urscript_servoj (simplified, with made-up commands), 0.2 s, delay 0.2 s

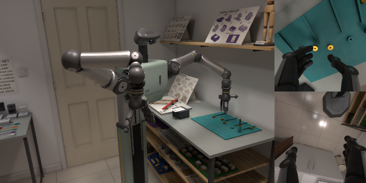R joints 163 60 -142 129 -84 33 55, 379 -347 374, 0 -1 -100, 0 100 -1, 126, tips 0 -75 145, 23 74 147, 0 74 147, -23 74 147. L joints 32 105 -68 86 -56 15 -156, 260 711 111, 0 -1 -100, 58 -81 1, 40, tips 0 30 144, 23 -28 147, 0 -28 146, -23 -28 146. Torso joints 791. Base. Camera 1104 -965 800, -73 63 -27, 66 75 -5
right: servoj([2.8436, 1.0511, -2.4793, 2.2599, -1.4721, 0.5709, 0.9647])
right: rq_move(0)
right: set_thumb([0.000, -0.075, 0.145])
right: set_index([0.023, 0.074, 0.147])
right: set_middle([0.000, 0.074, 0.147])
right: set_ring([-0.023, 0.074, 0.147])
left: servoj([0.5588, 1.8320, -1.1837, 1.5095, -0.9722, 0.2617, -2.7151])
left: rq_move(174)
left: set_thumb([0.000, 0.030, 0.144])
left: set_index([0.023, -0.028, 0.147])
left: set_middle([0.000, -0.028, 0.146])
left: set_ring([-0.023, -0.028, 0.146])
set_torso([0.791])
set_base([0.000, 0.000, 0.0000])

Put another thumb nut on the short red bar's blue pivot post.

left: servoj([0.5746, 1.8269, -1.1911, 1.5232, -0.9775, 0.2478, -2.5822])
left: rq_move(175)
left: set_index([0.023, -0.027, 0.147])
left: set_middle([0.000, -0.027, 0.146])
set_base([0.000, 0.000, -0.0003])
